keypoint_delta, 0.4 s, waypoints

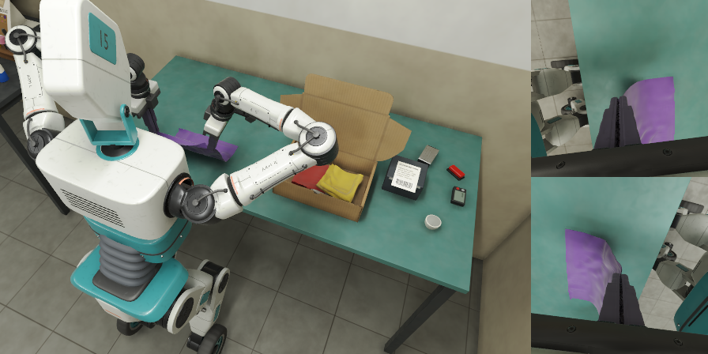R -169 869 841, -28 95 14, -33 4 -94, 2. L -379 884 928, 2 100 4, 34 -5 94, 3. Base. Camera 1018, 0 77 63, 100 -1 0

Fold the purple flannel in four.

R494515482495500488497499497 L495514483497501496494500487 B500500500
